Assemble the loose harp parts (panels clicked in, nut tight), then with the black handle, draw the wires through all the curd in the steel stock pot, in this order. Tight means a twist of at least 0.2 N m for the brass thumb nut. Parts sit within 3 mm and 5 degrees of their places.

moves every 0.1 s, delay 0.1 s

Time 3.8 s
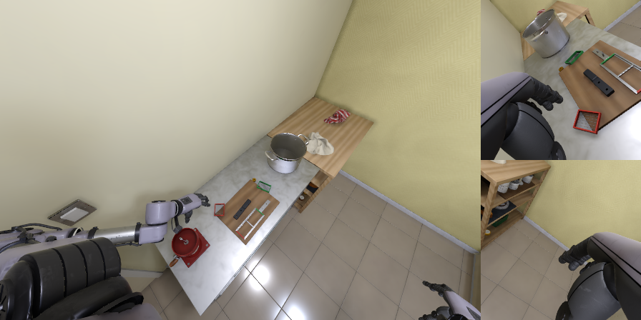C552 R651671237500600500570500572096t515488623i526605624m505606625r484606622l460602603e568639176 L449684315500600500430500428096t515512623i526395624m505394625r484394622l460398603e362607265 E544553

hold
E492502
E471506
E441512
E409518
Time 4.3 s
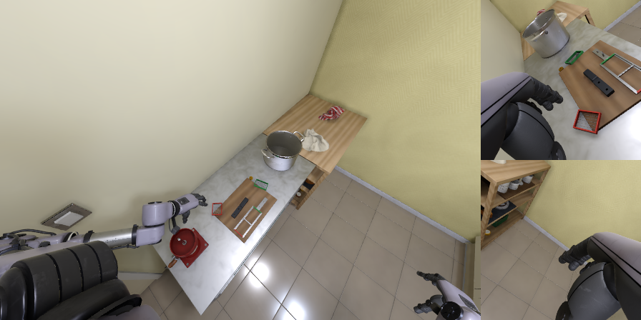C553 R650671242500600500567500574096t515488623i526605624m505606625r484606622l460602603e569639179 L446684314500600500433500426096t515512623i526395624m505394625r484394622l460398603e361607261 E536555

E380524
E359529
E347531
E346531
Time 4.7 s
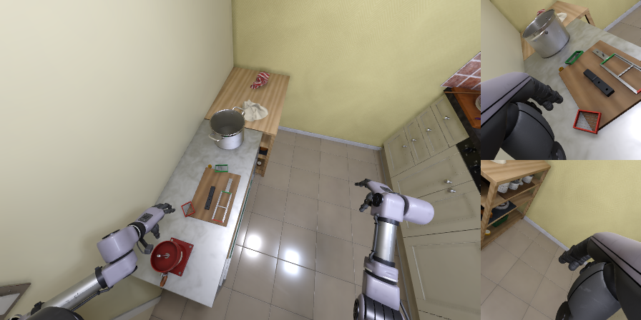C559 R631671307500600500528500596096t515488623i526605624m505606625r484606622l460602603e586639215 L416683282500600500472500404096t515512623i526395624m505394625r484394622l460398603e363607198 E502562

E355529
E374526
E404520
E439513
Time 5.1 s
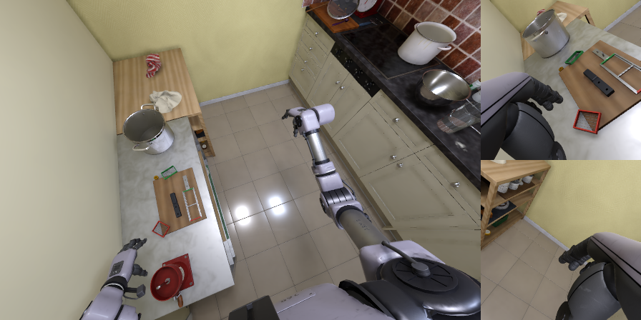C566 R562669374500600500466500594096t515488623i526605624m505606625r484606622l460602603e580637273 L404681227500600500534500406096t515512623i526395624m505394625r484394622l460398603e410605127 E474567

hold
hold
hold
hold
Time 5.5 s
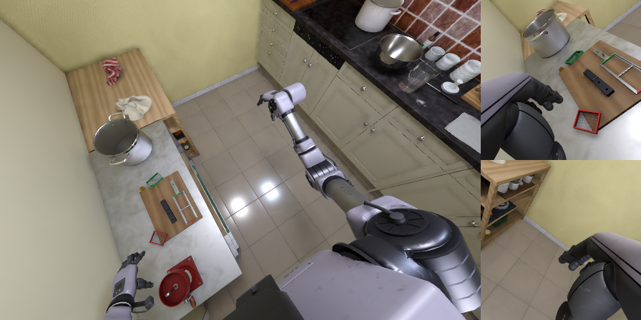C569 R536670383500600500447500585096t515488623i526605624m505606625r484606622l460602603e575638288 L411682207500600500553500415096t515512623i526395624m505394625r484394622l460398603e439606110 E468569

hold
hold
R501500494
R502500487
R503501476
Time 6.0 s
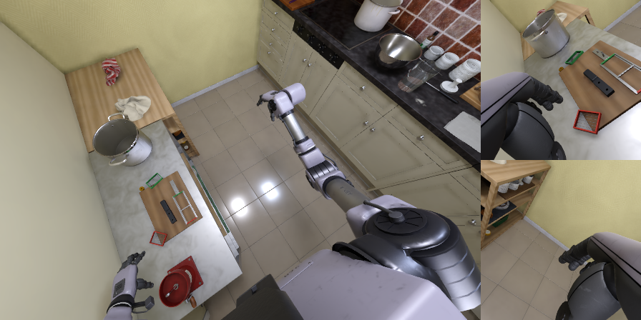C569 R536670381500600500447500585096t515488623i526605624m505606625r484606622l460602603e576639286 L412682206500600500553500415096t515512623i526395624m505394625r484394622l460398603e439606110 E468569

R504500468
R505500464
R505500465
R503500471
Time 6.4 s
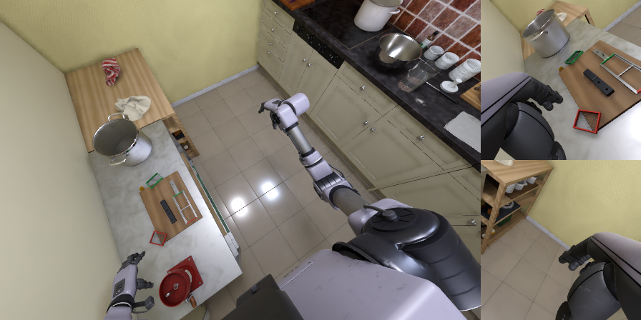C569 R538669365500600500447500585096t515488623i526605624m505606625r484606622l460602603e584643276 L412682206500600500553500415096t515512623i526395624m505394625r484394622l460398603e439606110 E468569

R502500479
R501500490
R501500497
hold
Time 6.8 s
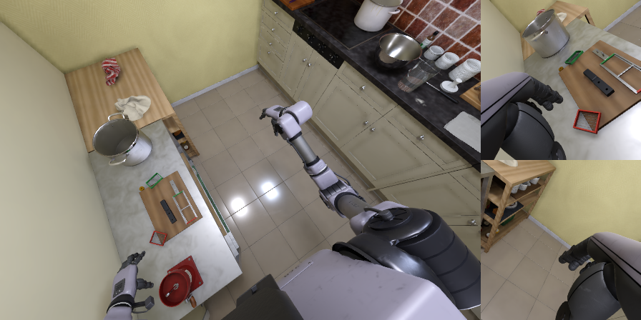C569 R538669361500600500447500585096t515488623i526605624m505606625r484606622l460602603e588644272 L412682206500600500553500415096t515512623i526395624m505394625r484394622l460398603e439606110 E468569

hold
hold
B501500504
B502499511
B503499519
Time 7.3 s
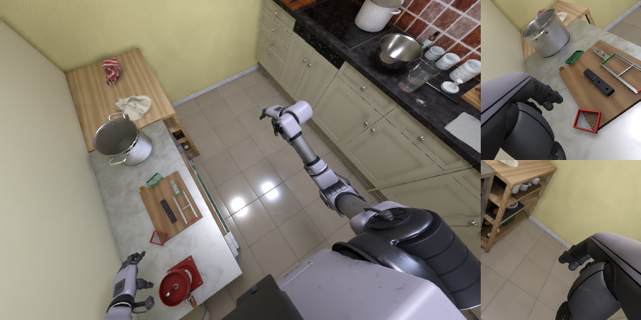C569 R535669362500600500446500584096t515488623i526605624m505606625r484606622l460602603e587644273 L411682205500600500555500416096t515512623i526395624m505394625r484394622l460398603e440606110 E468569

B505499527
B506499535
B508498543
B509498549
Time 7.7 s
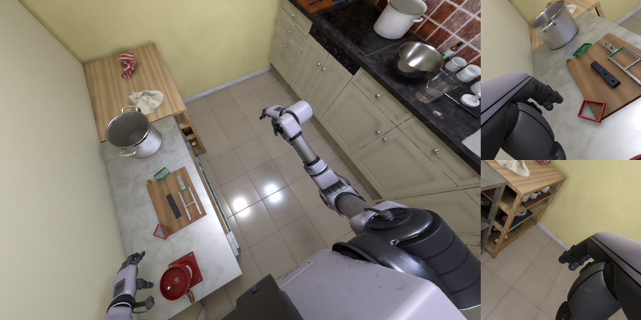C568 R528668362500600500444500583096t515488623i526605624m505606625r484606622l460602603e582642273 L408680202500600500557500418096t515512623i526395624m505394625r484394622l460398603e438604108 E468569

B510498556
B511498562
B512497567
R500500500 B513497571
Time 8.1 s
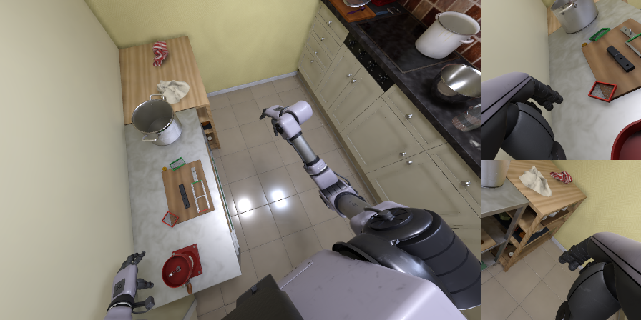C569 R525669364500600500441500581096t515488623i526605624m505606625r484606622l460602603e583643277 L410681201500600500559500420096t515512623i526395624m505394625r484394622l460398603e442605108 E468569

B514497576
B514497580
B514497583
B515498585
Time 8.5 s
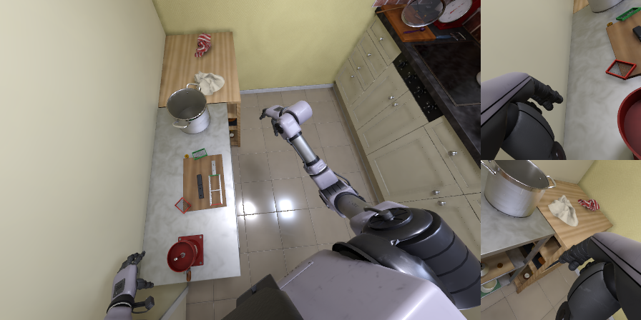C568 R527670363500600500442500581096t515488623i526605624m505606625r484606622l460602603e582645277 L411683201500600500558500419096t515512623i526395624m505394625r484394622l460398603e444606107 E468569

B516498584
B516497585
B515497585
B514497584
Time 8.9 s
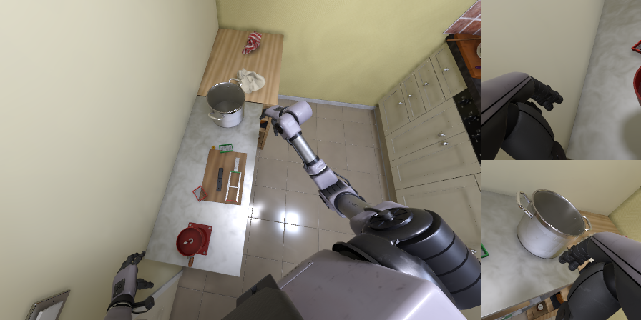C569 R519669364500600500439500579096t515488623i526605624m505606625r484606622l460602603e579644277 L408682197500600500561500421096t515512623i526395624m505394625r484394622l460398603e442605106 E468569

B514497582
B514497579
B514497575
B513497573
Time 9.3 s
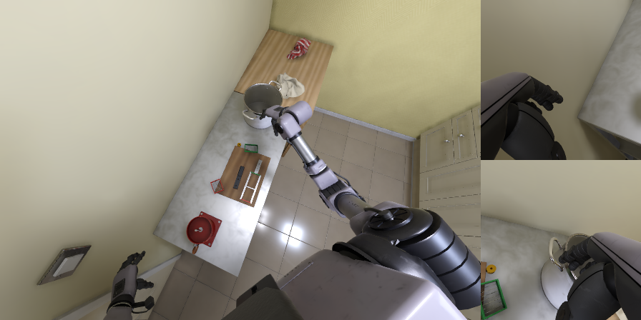C569 R516666365500600500440500580096t515488623i526605624m505606625r484606622l460602603e575640278 L403678200500600500560500420096t515512623i526395624m505394625r484394622l460398603e437602108 E468569

B512498567
B511498560
B510498555
B509498550
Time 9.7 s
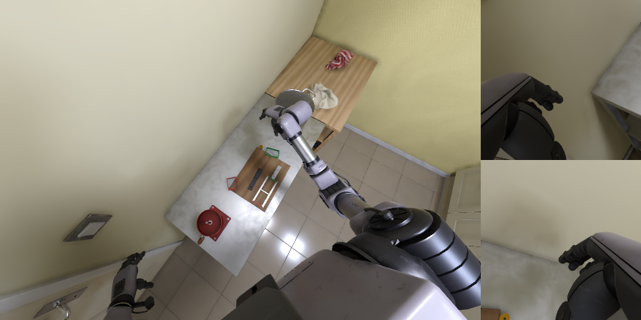C569 R527670363500600500443500582096t515488623i526605624m505606625r484606622l460602603e582644275 L408683202500600500557500418096t515512623i526395624m505394625r484394622l460398603e439606109 E468569

B508498543
B506498535
B505499527
B503499520
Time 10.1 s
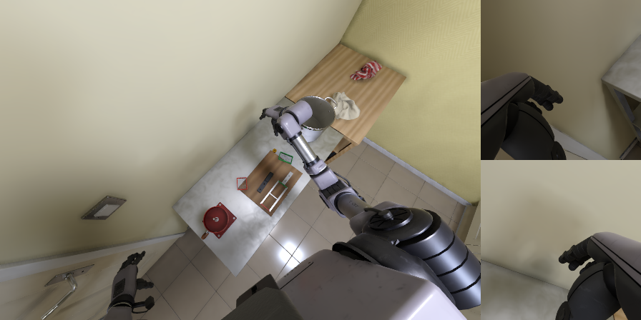C570 R530667359500600500445500583096t515488623i526605624m505606625r484606622l460602603e581641271 L407680201500600500555500417096t515512623i526395624m505394625r484394622l460398603e437603105 E468569

B502500512
hold
hold
hold
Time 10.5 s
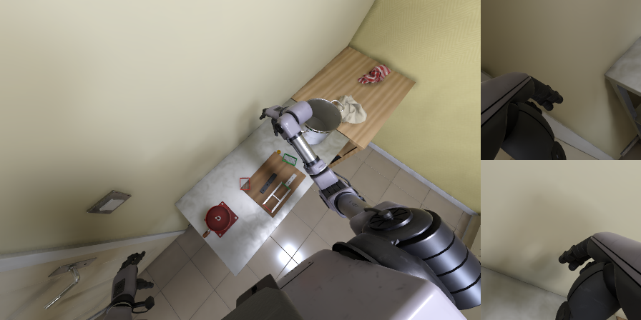C570 R533667358500600500447500585096t515488623i526605624m505606625r484606622l460602603e583641269 L407679202500600500554500416096t515512623i526395624m505394625r484394622l460398603e435603107 E468569

hold
hold
R500499500 L500499500
R500494500e500494500 L500494500e500494500
R500486500e500485500 L500486500e501486500
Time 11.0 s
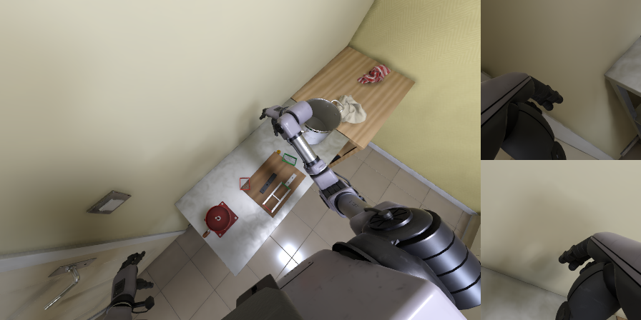C570 R533667358500600500446500584096t515488623i526605624m505606625r484606622l460602603e583641269 L407679202500600500554500416096t515512623i526395624m505394625r484394622l460398603e435602106 E468569

R500478500e500479501 L500478500e496476500
R500474500e501478502 L500474500e486466500
R500474500e501478502 L500474500e486466500
R499479500e500480500 L499479500e497477500
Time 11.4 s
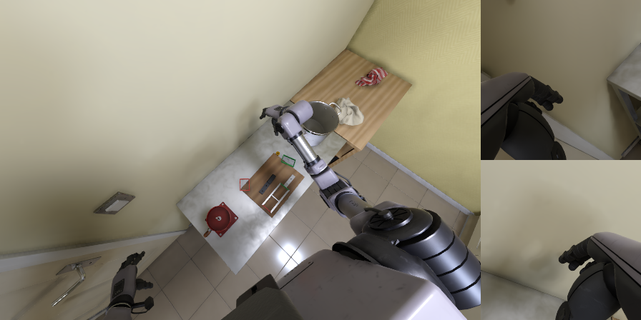C568 R537663363500600500447500585096t515488623i526605624m505606625r484606622l460602603e587639274 L410676208500600500553500415096t515512623i526395624m505394625r484394622l460398603e433597112 E468569

R500481500e499480499 L500482499e504483500
R500485500e499480498 L500484500e514491499
R500492500e499486498 L500491500e515499500
hold
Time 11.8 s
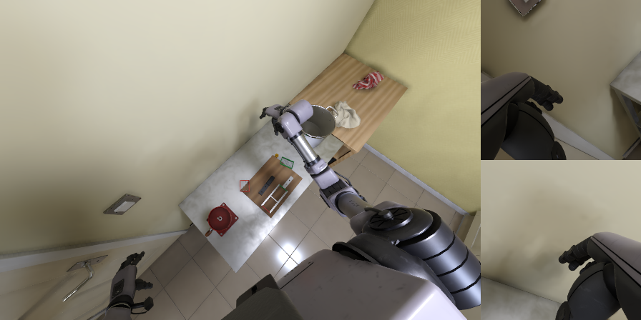C569 R537667361500600500447500585096t515488623i526605624m505606625r484606622l460602603e585642271 L409680207500600500553500415096t515512623i526395624m505394625r484394622l460398603e436603111 E468569

R500500500
hold
hold
hold
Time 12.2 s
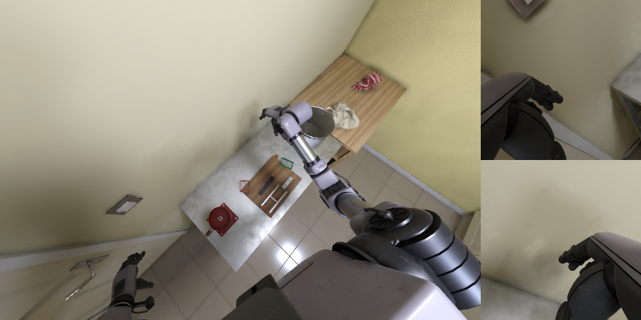C569 R536669359500600500447500585096t515488623i526605624m505606625r484606622l460602603e586643269 L409682204500600500553500415096t515512623i526395624m505394625r484394622l460398603e437605108 E468569

hold
Rr501484501l501495502
Rr504456492l506472506
Rr505439464l512444490
Rr503455448l511444461
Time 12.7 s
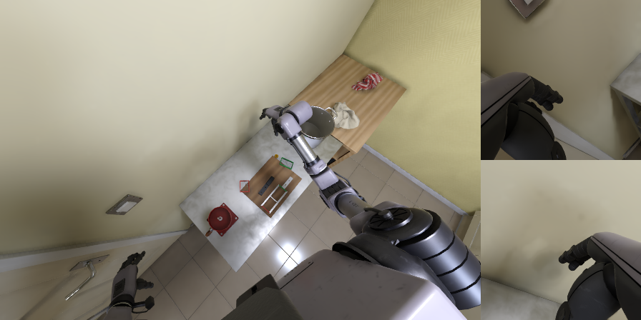C569 R536669359500600500447500585096t515488623i526605624m505606625r489547598l470554602e586643269 L409681204500600500553500415096t515512623i526395624m505394625r484394622l460398603e437605108 E468569

Rl505470454
Rr500497482l501495472
Rr500500494l500500491
Rt500501500i500499500m500499500r500501496l500500496
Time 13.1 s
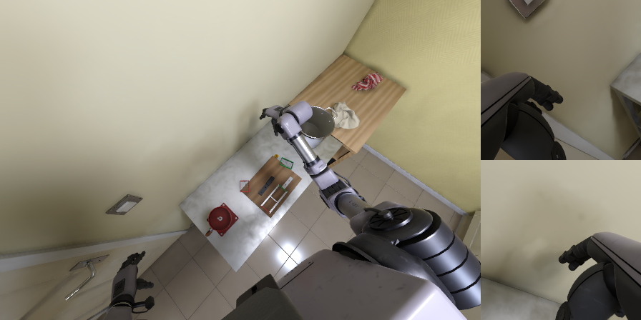C569 R536669359500600500447500585096t515488623i526605624m505606625r489539569l473537563e586643269 L409681204500600500553500415096t515512623i526395624m505394625r484394622l460398603e437605108 E468569

R503504498500502500500t500504501i500496501m500495500
R508510496499504500500t500507501i499493501m500492500
R514518493499508500500t500509501i499491501m500490500l500500499
R520525491498511500500t500510500i499490500m500490500
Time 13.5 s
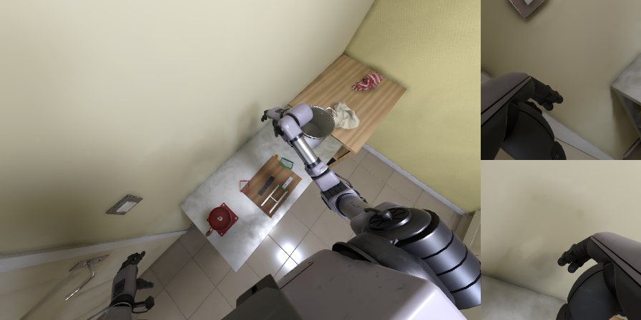C569 R541674357500600499455501589084t515497624i525596626m505596625r489540566l473537560e588644267 L409681204500600500553500415096t515512623i526395624m505394625r484394622l460398603e437605108 E468569

R527534487497514500500t500510500i499490500m500490500
R532539485497517500500t500511501i500496500m500495500r500500499l500500499
R534542483497519500500t500502500i500501500m500499500l500501500
R535543483498519500500t500501500i500499500m500498500l500500501
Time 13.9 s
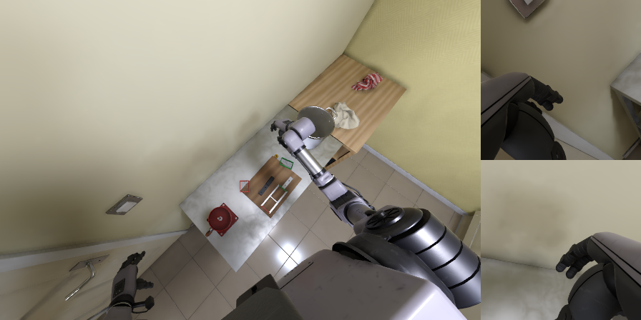C569 R554691350499600494478505597069t515506625i524590626m505590625r489540566l473538559e595644257 L409681204500600500553500415096t515512623i526395624m505394625r484394622l460398603e437605108 E468569

R535544484498519500500t500515499i499493500m500492499r500500499l500500499
R535544483497519500500t500499500i500501500m500499500r500500501l500499500
R535544483497519501500t500496500i500501500r500500501
R535544483497519501500t500493500i500501500m500502501l500500501
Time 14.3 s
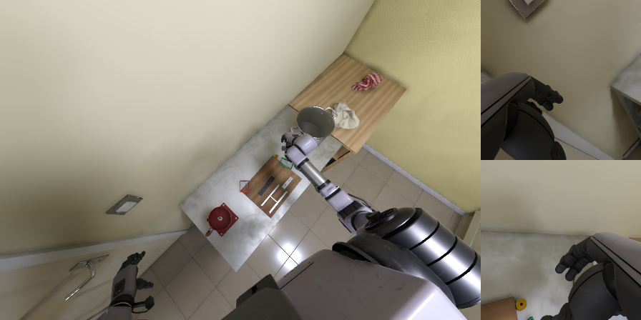C569 R569710343495599491506510599066t515507625i524589626m505588625r489540566l473537559e600644249 L409681204500600500553500415096t515512623i526395624m505394625r484394622l460398603e437605108 E468569

R531545485497519501500t500497500m500501500
R523546489498518501500t500499500
R514544494498516501500
R506540497499514501500
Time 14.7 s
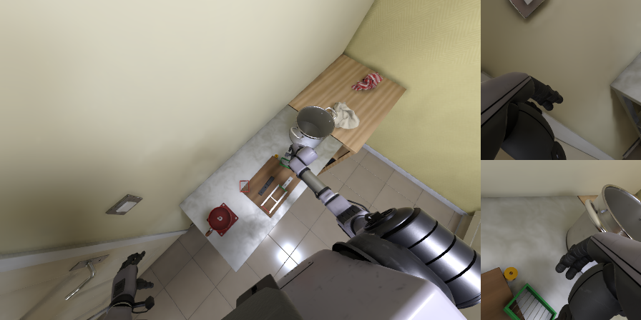C569 R578729339491599489530514594067t515506625i524587626m505588625r489540566l473537560e595646247 L409681204500600500553500415096t515512623i526395624m505394625r484394622l460398603e437605108 E468569

R501532500499510501500
R500526500499507500500
R500518500500504500500
R500512500
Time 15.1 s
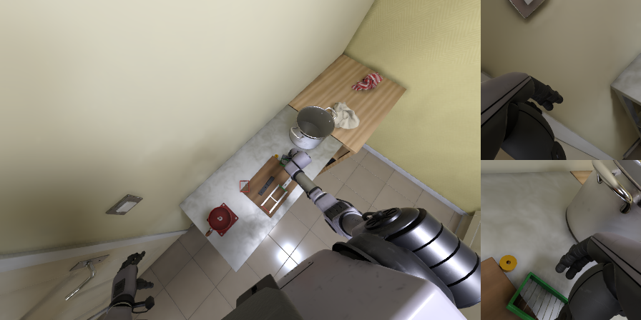C569 R578738339489599489539515591067t515506625i524587626m505588625r489540566l473537560e587648251 L409681204500600500553500415096t515512623i526395624m505394625r484394622l460398603e437605108 E468569

R500506500
hold
hold
hold
R500504499500501499500
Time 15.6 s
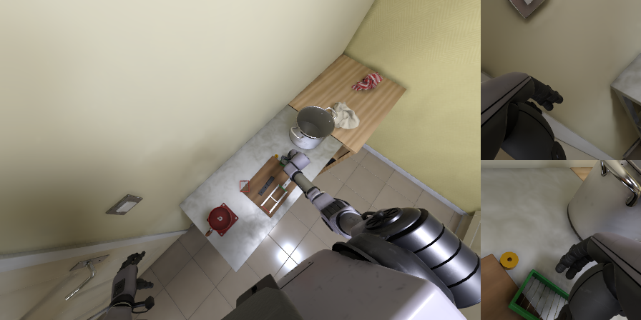C569 R578740339489599489539515591067t515506625i524587626m505588625r489540566l473537560e586648251 L409681204500600500553500415096t515512623i526395624m505394625r484394622l460398603e437605108 E468569

R500509498500502499500
R498514498
R498515498
R499511499
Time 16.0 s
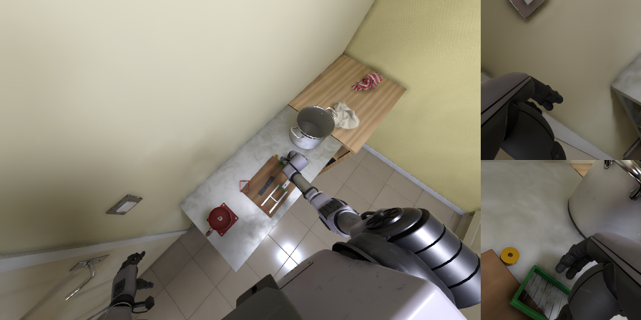C569 R577744338489599489541514590067t515506625i524587626m505588625r489540566l473537560e582649253 L410681204500600500553500415096t515512623i526395624m505394625r484394622l460398603e437605108 E468569

R500506499
R500502500
hold
hold
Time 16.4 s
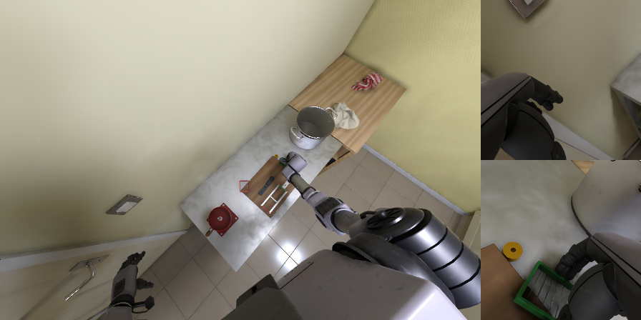C569 R577746338490599489541514590066t515506625i524587626m505587625r489540566l473537560e581649254 L410682204500600500553500415096t515512623i526395624m505394625r484394622l460398603e437605108 E468569

Rm500498501
Rt500504500i500497500m500495501
Rt500507500i499493500
Rt500510500i499491500m500495500
Rt500503500i500497500m500495500
Rt500499500m500495500
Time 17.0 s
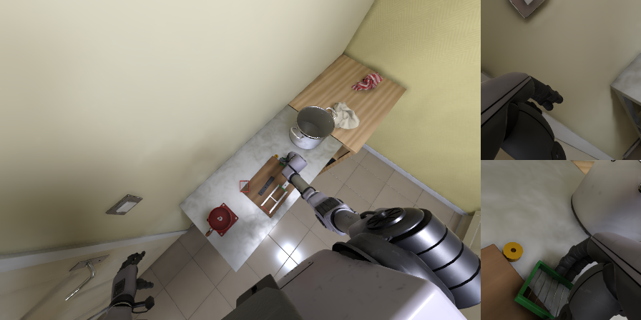C569 R577746338489599489541514590056t515510625i524581626m505581626r489540566l473537560e581649254 L409681204500600500553500415096t515512623i526395624m505394625r484394622l460398603e437605108 E468569

Rt501509499i500495499m500496499r500500499l500500499
Rt501521497i499489498m500492497r500500497l500500497
Rt502531495i499486498m500488497
R500501500t502530495r500500497l500500497
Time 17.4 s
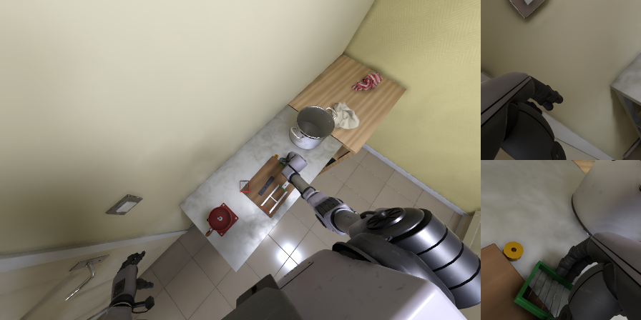C569 R577746338489599489541515590053t515510624i523578625m505579625r489540564l473537558e581649254 L409681204500600500553500415096t515512623i526395624m505394625r484394622l460398603e437605108 E468569

Rt502532494i499485498m500487497r500500497
Rr500500497l500500498
Rt503532494m500487497r500500497l500500498
R501500500r500501497l500500498
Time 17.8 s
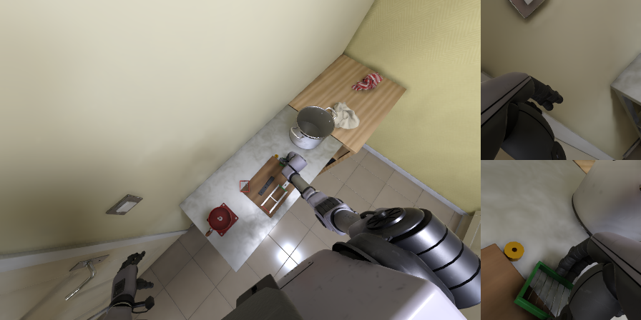C569 R577746338489599489541515590052t514511624i523578625m505578625r489540560l473537555e581649254 L409681204500600500553500415096t515512623i526395624m505394625r484394622l460398603e437605108 E468569

R501496500
R500489500501499500500t503529495i499487498r500501498l500501498
R500478499501494499500t503527495m500488497r500501498
R498471495502487499500t503526496i499488498m500489498
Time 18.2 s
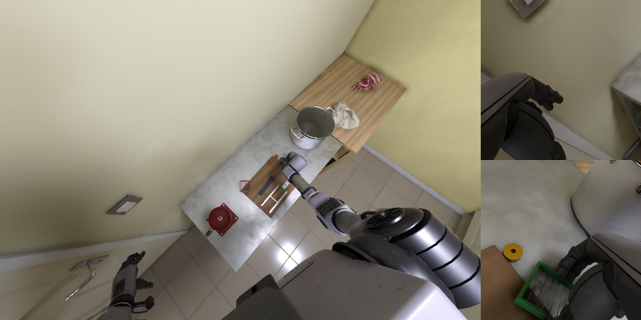C569 R577742338490599489538514592052t514511624i523578625m505578625r488542557l473538552e585649251 L409681204500600500553500415096t515512623i526395624m505394625r484394622l460398603e437605108 E468569

R493471480503478498500t503525496r500501499l500501499
R486476464503471498500
R481487451503468499500i499488498l500501499
R479495446504467499500t503524496l500501499
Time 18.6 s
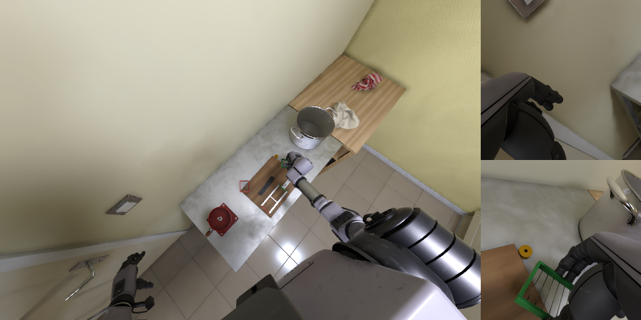C569 R572732325497600491501509600052t515511624i523578625m505579625r488543556l472539551e596646234 L409681204500600500553500415096t515512623i526395624m505394625r484394622l460398603e437605108 E468569

R479501443505467500500
R479501444505467501500
R480501446504469501500t502526495
R481502449504470501500
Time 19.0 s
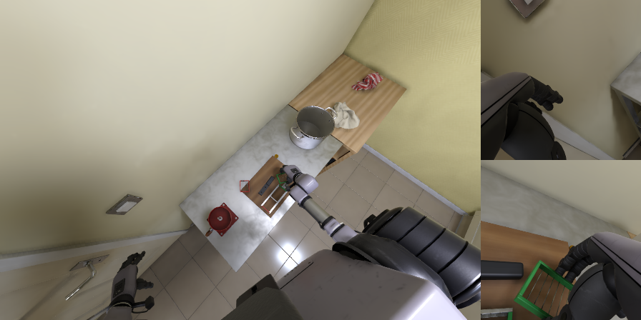C569 R565731304500600497460503592052t515511624i523578625m505579625r488543556l472540551e600642216 L410681204500600500553500415096t515512623i526395624m505394625r484394622l460398603e437605108 E468569

R485507459503474502500
R488512468502478502500
R493517482502485502500t501525496
R497520492501490501500
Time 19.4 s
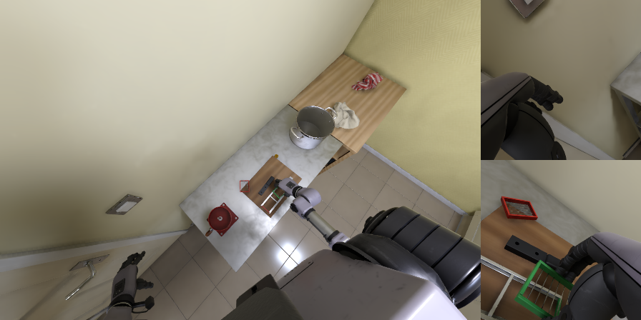C569 R558736288499600502429497571052t515511624i523579625m505579625r488543556l472540551e600640210 L409681204500600500553500415096t515512623i526395624m505394625r484394622l460398603e437605108 E468569

R500515499500495501500t501523497
R500509500
R500505499t502522497i499489499m500490498
Rt503523497
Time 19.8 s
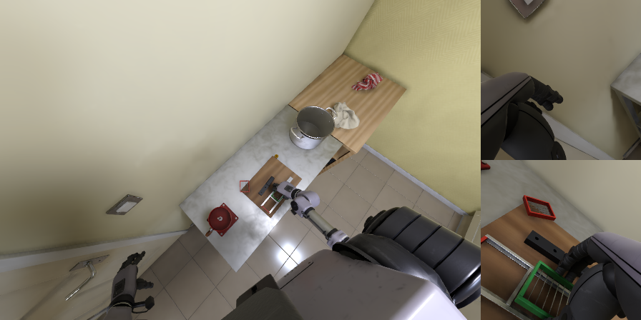C569 R558741287498600502426497568053t514511624i523578625m505579625r488543556l472540551e599641213 L410681204500600500553500415096t515512623i526395624m505394625r484394622l460398603e437605108 E468569

Rt503524496m500489497
Ri499488498
hold
R501501501t502525496
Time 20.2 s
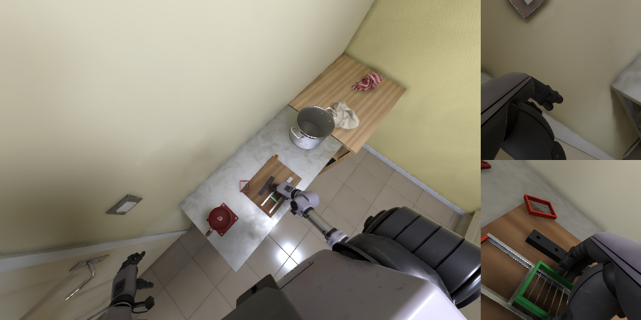C569 R558741287498600502426497568052t515511624i523578625m505579625r488543556l472540551e599641213 L409681204500600500553500415096t515512623i526395624m505394625r484394622l460398603e437605108 E468569

R502503502t502526496
R502504501i499487498
R501505500
R500505500
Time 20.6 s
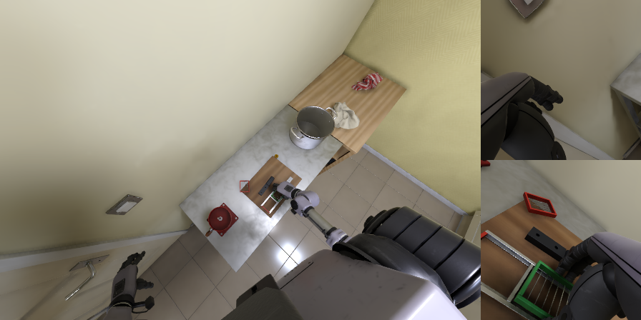C569 R559743288498600502426497568052t515511624i523578625m505579625r488543556l472540551e599642214 L409681204500600500553500415096t515512623i526395624m505394625r484394622l460398603e437605108 E468569

R500504500
R500504500
R500504500
R500500500
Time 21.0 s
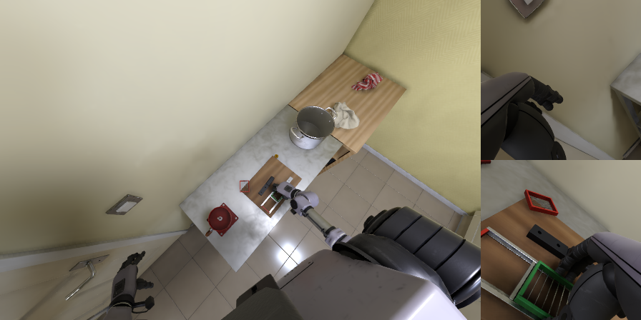C569 R559744288497600503426496568052t515511624i523578625m505578625r488543556l472540551e599642215 L410681204500600500553500415096t515512623i526395624m505394625r484394622l460398603e437605108 E468569

hold
hold
hold
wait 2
Rt501520498i499491499m500492499
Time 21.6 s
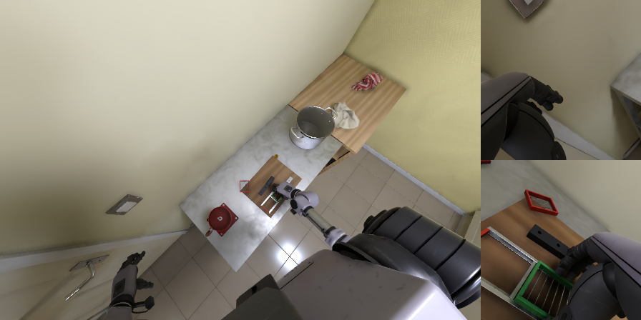C569 R559743288498600502426497568052t515511624i523578625m505578625r488543556l472540551e599642215 L409681204500600500553500415096t515512623i526395624m505394625r484394622l460398603e437605108 E468569

Rt500507500i500497500m500497500
Rt500499500i500501500m500500499
Rm500501500
Ri500501500
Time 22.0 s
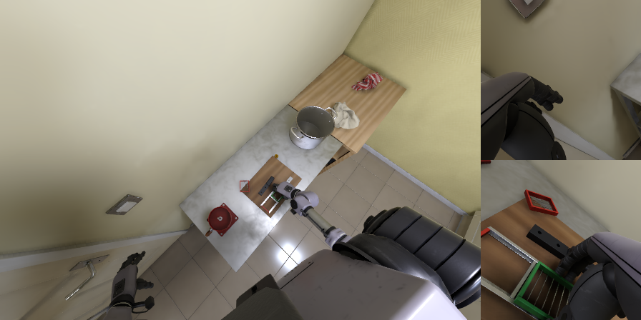C569 R559743288498600502426497568056t515508624i523580625m505580625r488543556l472540551e599642215 L409681204500600500553500415096t515512623i526395624m505394625r484394622l460398603e437605108 E468569

Rt501500500i500501500m500501500
Rt500498500i500503500m500503500
Rt500496500i500504500m500505500
Rt500497500m500503500
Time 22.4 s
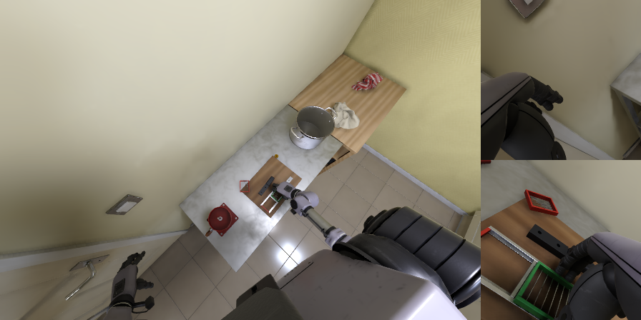C569 R559743288498600502426497568062t515506624i524583626m505584625r488543556l472540551e599642215 L409681204500600500553500415096t515512623i526395624m505394625r484394622l460398603e437605108 E468569

Rt500499500
Rt500501500
R500497500
R500494500t500502500i500498500m500498500r500497510l501498509
R500494499499500498500t500506500i500495500m500495500
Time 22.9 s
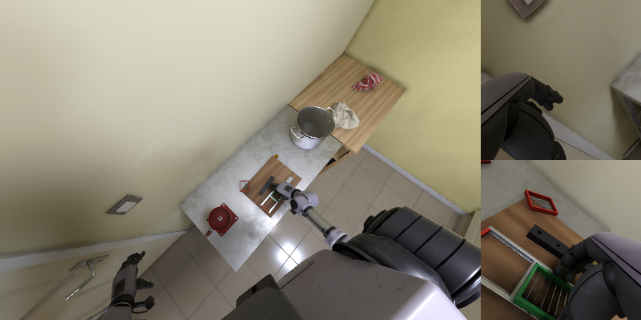C569 R559743288498600502426497568063t515506624i524584626m505584625r488542556l472540551e599642214 L409681204500600500553500415096t515512623i526395624m505394625r484394622l460398603e437605108 E468569

R499494499498500497500t500509500i499492500
Rt500511500i500495500m500495500
R500499500499500500500t500504500i500495500m500495500
Rt500504500m500495500
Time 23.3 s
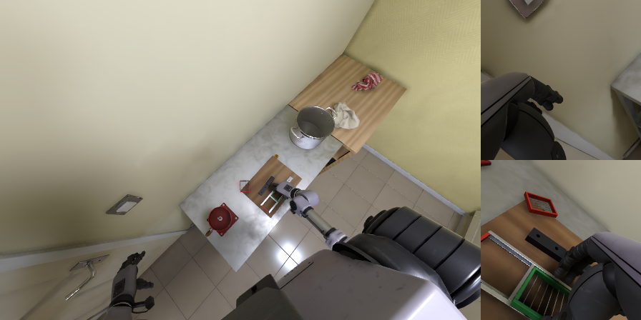C569 R559741287500600500426500568045t515516624i523576626m505577625r489540566l473538560e599641213 L410681204500600500553500415096t515512623i526395624m505394625r484394622l460398603e437605108 E468569

Rt500499500i500499500m500500501
Rt501508499i500496499m500497499r500500499l500500499
Rt501518497i499491499m500492498r500500497l500500497
Rt502526493i499487497m500487496
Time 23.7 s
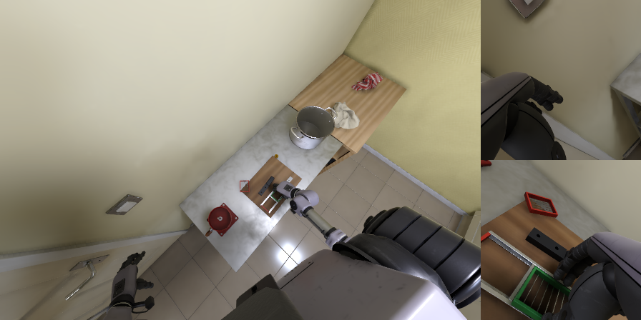C569 R559741287500600500426500568033t515523624i523570625m505572624r489540565l473538558e599641213 L410681204500600500553500415096t515512623i526395624m505394625r484394622l460398603e437605108 E468569

Rt500496501i500503501m500502501r500500501l500500501
Rt499486503i501508501
hold
Rt499495500
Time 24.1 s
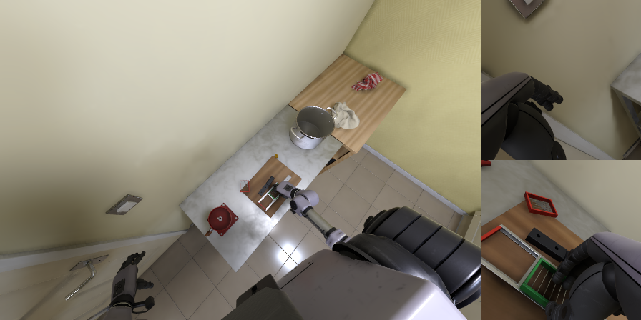C569 R559741287500600500426500568036t515522624i523572625m505573625r489540565l473538559e599641213 L409681204500600500553500415096t515512623i526395624m505394625r484394622l460398603e437605108 E468569

R500501500
R500504500
R500506500
R500506499
